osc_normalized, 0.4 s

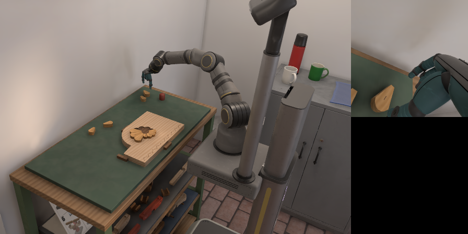R 643 -224 83, 0 1 -100, 90 -44 0, 42, tips 13 2 104, 12 77 106, 5 37 62. Base. Camera -277 1210 948, 38 -76 -53, -87 -49 7

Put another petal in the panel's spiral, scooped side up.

[0.000, 0.010, 0.002, 0.000, 0.000, 0.000, -0.03, 0.000, 0.000, 0.000, 0.000, 0.000, 0.000, 0.000, 0.000, 0.000, 0.000, 0.006, 0.000]
